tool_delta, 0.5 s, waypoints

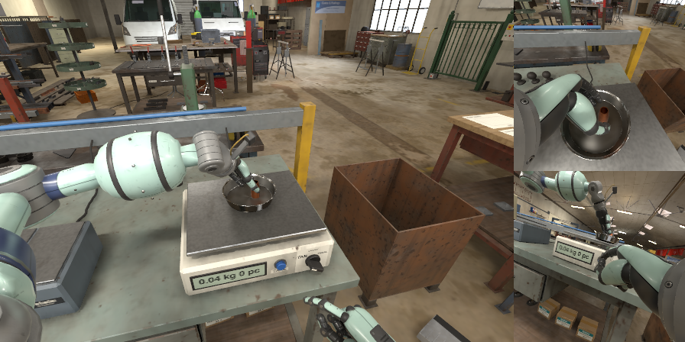R 129 537 243, -56 74 37, -29 -59 75, 0, tips 33 78 95, 29 109 121, 6 40 64, -10 38 59. L -16 387 548, 53 84 12, 34 -9 -94, 46, tips 15 -17 124, 21 -77 126, 4 -77 125, -13 -78 122. Camera 578, 0 54 84, 100 1 0

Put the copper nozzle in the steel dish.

R500500500500500500501t500500500i500500500m500500500r500500500 L543531447500500501504t500502500i500498500m500498500r500498500
